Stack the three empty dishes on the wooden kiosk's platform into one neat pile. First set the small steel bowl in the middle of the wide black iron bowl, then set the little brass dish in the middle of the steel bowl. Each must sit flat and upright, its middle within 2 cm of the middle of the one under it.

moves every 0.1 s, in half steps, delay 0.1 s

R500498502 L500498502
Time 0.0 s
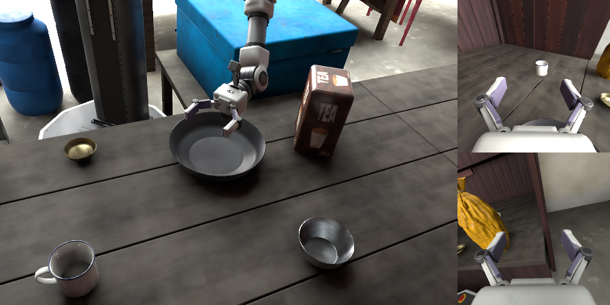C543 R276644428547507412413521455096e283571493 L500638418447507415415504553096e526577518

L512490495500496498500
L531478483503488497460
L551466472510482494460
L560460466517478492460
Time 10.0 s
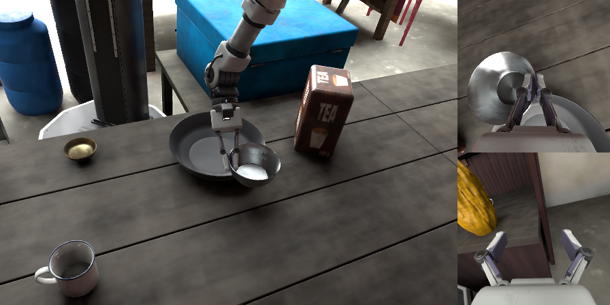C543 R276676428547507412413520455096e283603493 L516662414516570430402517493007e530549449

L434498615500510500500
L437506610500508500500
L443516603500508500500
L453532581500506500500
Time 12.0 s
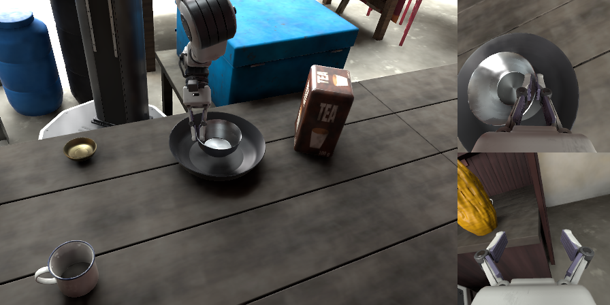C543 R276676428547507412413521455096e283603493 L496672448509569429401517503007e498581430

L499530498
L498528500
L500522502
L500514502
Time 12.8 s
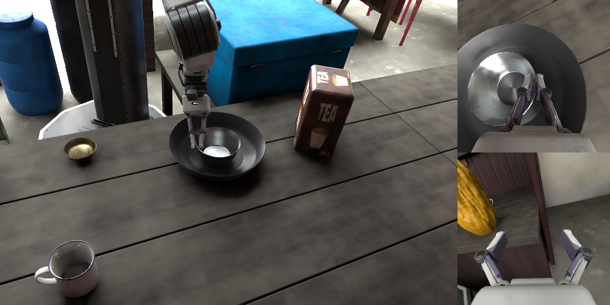C543 R276676428547507412413521455096e283603493 L496679447510569428402517503007e491588430

L502500500501502502518
hold
hold
hold
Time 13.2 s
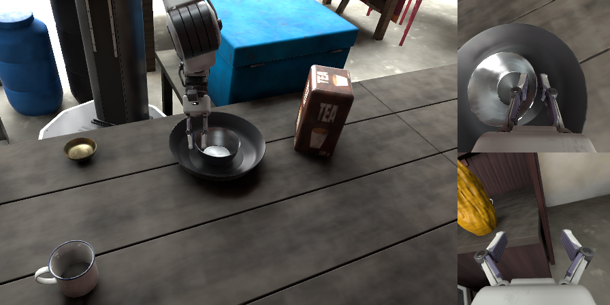C543 R276676428547507412413521455096e283603493 L496679447509569429401516504025e492587430

L499496504
L498478510
L494458515500504498500
L482440522499516498500
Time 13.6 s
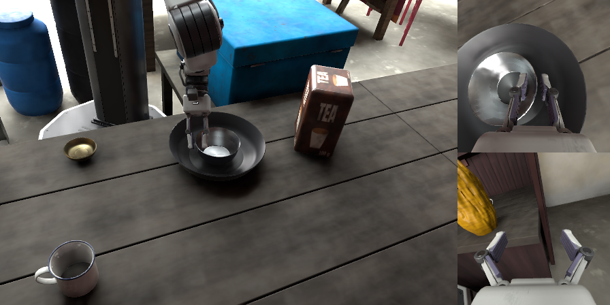C543 R276676428547507412413521455096e283603493 L496677448508570429401516504025e495585430

L463436524499530496500
L436446523499542496500
L412464515498548493500
L396484511498550493500
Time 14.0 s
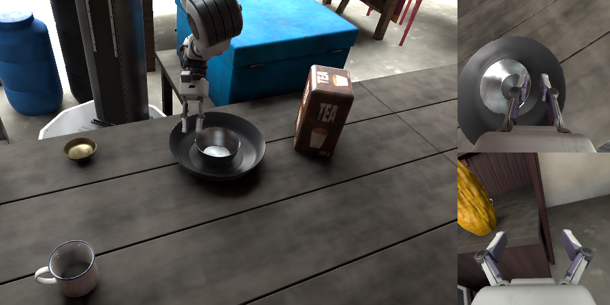C543 R276676428547507412413520455096e283603493 L488667452497570428405519523025e501580431

L393494506498548493500
L391500505500548494500
L391504505499548496500
L391506505499548496500
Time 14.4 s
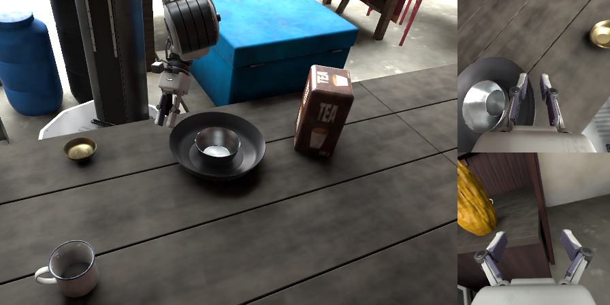C543 R276676428547507412413521455096e283603493 L468666453479570432417524551025e484584425

L393506506500548494500
L396504504500548494500
L396504504500548494500
L396506504500548494500
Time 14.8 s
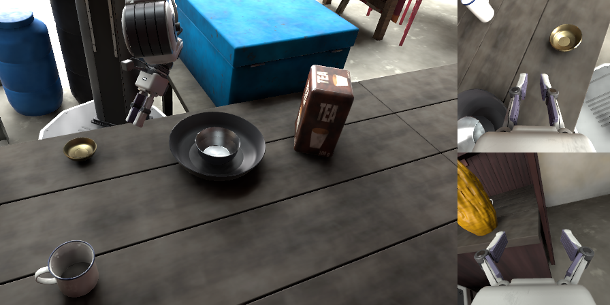C543 R276676428547507412413521455096e283603493 L450667454464571439435527570025e469585422

L396508504500546494500
L402510504501544494500
L408512504501542496500
L421516503501536496500
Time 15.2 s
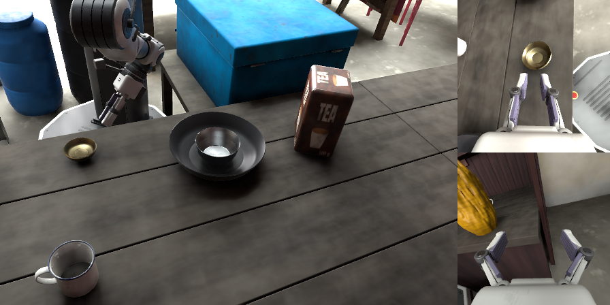C543 R276676428547507412413521455096e283603493 L428669454449573454463530588025e443580420

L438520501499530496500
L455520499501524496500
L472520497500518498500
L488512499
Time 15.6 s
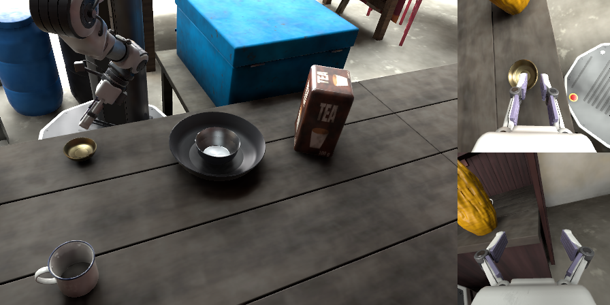C543 R276676428547507412413521455096e283603493 L417672454444574464481531593025e432577421

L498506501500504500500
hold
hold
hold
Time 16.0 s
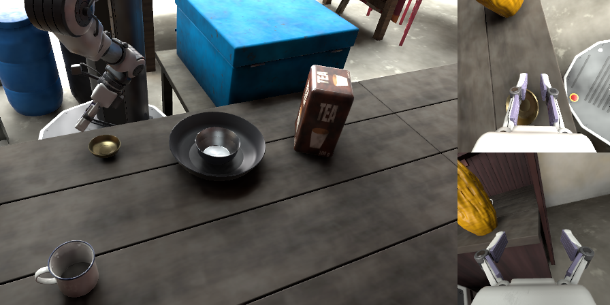C543 R276676428547507412413521455096e283603493 L416674454443574466484531594025e432577421

hold
L523498508500492500500
L544500515500484500500
L562500522500478500500
